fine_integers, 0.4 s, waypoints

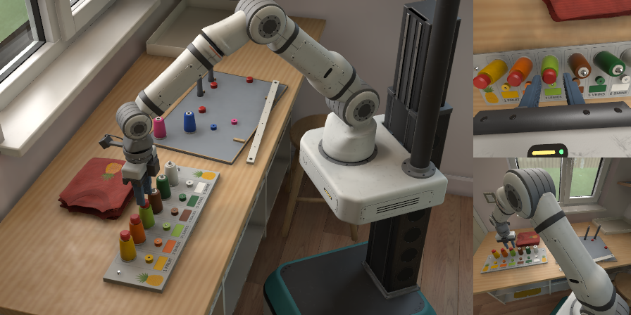R 654 59 112, 0 0 -100, -57 -82 0, 35. Base. Camera 820 1350 1176, -24 -76 -60, -95 32 -2
65378,5914,11176,-29995,9295,-18,3483,0,0,0

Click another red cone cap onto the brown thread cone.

61479,-186,13512,-29997,9292,-9,3483,-1,-1,0
